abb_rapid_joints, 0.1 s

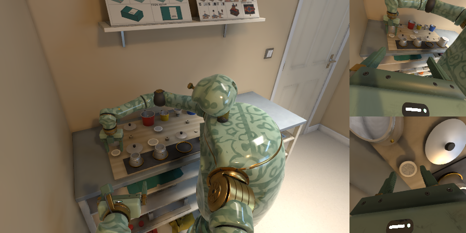R joints 98 27 -95 70 -121 102 -89, 603 -189 910, -1 0 -100, -99 -16 1, 64. L joints 36 78 -22 128 -57 55 -69, 401 181 1090, 16 -94 -32, -98 -17 2, 110. Torso joints 280. Base. Camera 202 594 1637, 8 -84 -53, -100 -10 0
T_ROB_R: MoveAbsJ [98.1,27.5,-94.8,69.5,-120.7,101.7,-89.0], vmax, fine, tool0;
T_ROB_R: g_MoveTo 63.9;
T_ROB_L: MoveAbsJ [36.4,78.4,-21.6,128.1,-57.2,55.3,-68.6], vmax, fine, tool0;
T_ROB_L: g_MoveTo 110.0;
Set_torso [279.8];
Set_base [0.0,0.0,0.0];

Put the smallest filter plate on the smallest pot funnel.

T_ROB_R: MoveAbsJ [97.5,27.6,-94.8,69.7,-120.8,101.0,-88.6], vmax, fine, tool0;
